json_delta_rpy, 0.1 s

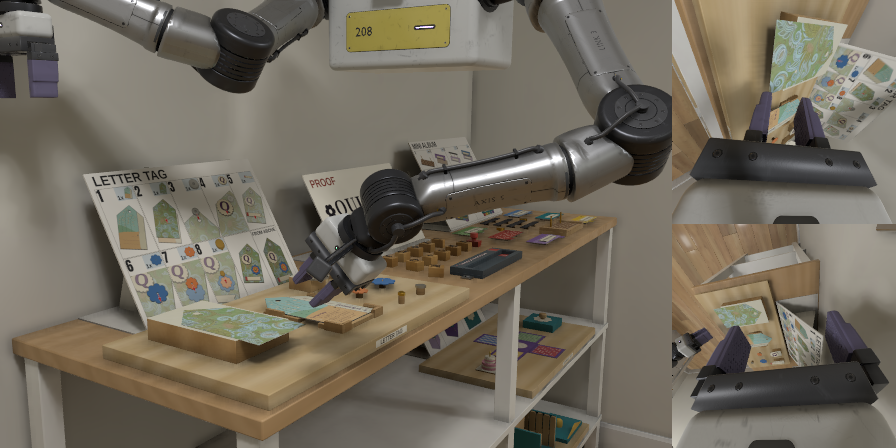R 611 -315 404, 0 0 -100, 0 -100 0, 94. L 429 67 131, 0 -71 -71, 0 -71 71, 30. Base. Camera 1190 627 384, -81 -56 -17, -57 82 0

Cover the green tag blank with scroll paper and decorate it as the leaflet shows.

{"base": {"forward": -1.1, "left": 0.0, "turn_left": 0.0}}
